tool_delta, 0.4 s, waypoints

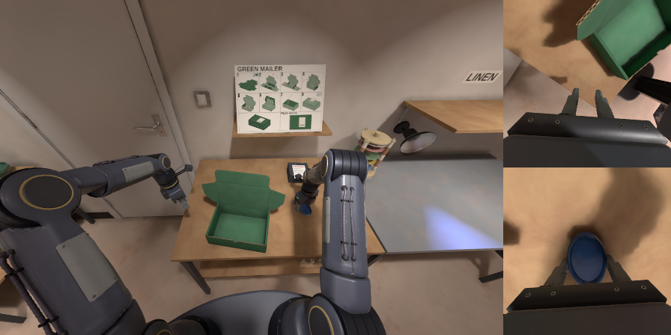R 270 752 515, 0 100 0, 88 0 48, 70. L -286 599 424, 18 98 -3, 58 -13 -81, 30. Base. Camera 768, 0 68 74, 100 0 0

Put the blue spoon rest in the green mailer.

R496494475500500500496 L500500500
